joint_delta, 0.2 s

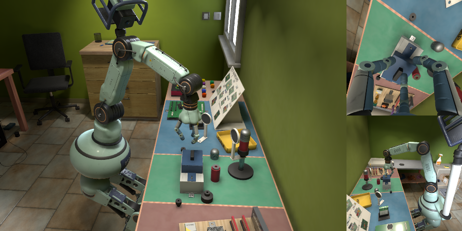R joints 23 7 95 6 68 -34, 417 -166 168, 0 1 -100, 99 15 0, 43, tips 0 -30 146, 26 15 147, -26 14 146. Torso joints 127. Base. Camera 557 -1151 820, -19 86 -48, 98 20 -2

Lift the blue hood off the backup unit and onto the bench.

R538551436506512471499t500500500i500500500m500500500 B500500500
